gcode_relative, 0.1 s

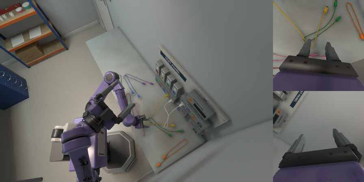R 406 62 785, 71 69 -16, -43 60 68, 94. L 469 111 101, 61 -1 -79, -3 -100 -1, 50. Base. Camera 484 -160 1235, -5 46 -89, 99 -11 -12

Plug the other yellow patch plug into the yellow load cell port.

T2 G91 G1 X17.9 Y-15.8 Z-3.0 A-0.1 B-2.1 C-1.9 S49.7
